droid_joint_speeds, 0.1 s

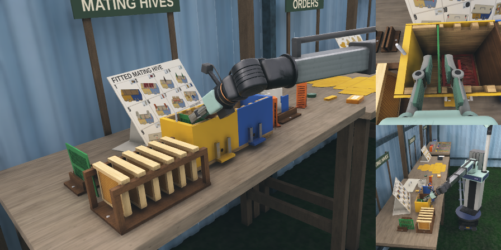R joints -5 89 202 202 -55 -70 -103, 1003 -97 147, 40 -74 -55, -88 -48 0, 22. Torso joints 646. Camera 1206 748 408, -19 -93 -31, -97 23 -10

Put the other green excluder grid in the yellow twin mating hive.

[0.00, 0.03, 0.000, -0.001, 0.01, -0.02, -0.02, 0.77, 0.000]
